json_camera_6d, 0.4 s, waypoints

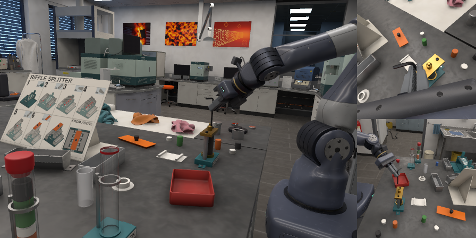R 116 -39 809, -50 46 73, 79 -10 61, 5. Base. Camera 341, 5 -97 -22
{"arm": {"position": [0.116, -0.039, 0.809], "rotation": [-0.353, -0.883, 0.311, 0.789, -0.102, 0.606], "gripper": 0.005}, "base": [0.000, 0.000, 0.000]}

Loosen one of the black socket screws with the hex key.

{"arm": {"position": [0.114, -0.038, 0.810], "rotation": [-0.353, -0.883, 0.311, 0.789, -0.102, 0.606], "gripper": 0.000}, "base": [0.000, 0.000, 0.000]}
